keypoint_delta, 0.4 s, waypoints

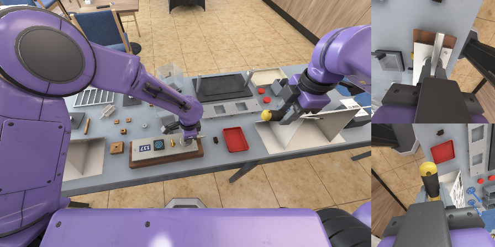R 300 365 261, 1 100 0, -1 0 100, 31. L 10 571 287, 0 100 0, 17 0 -99, 16. Base. Head 0 57. Camera 682, 0 84 54, 100 0 0

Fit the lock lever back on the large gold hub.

R500500500500499531500499468 L500512500497499515502499484 B500500500 E500500
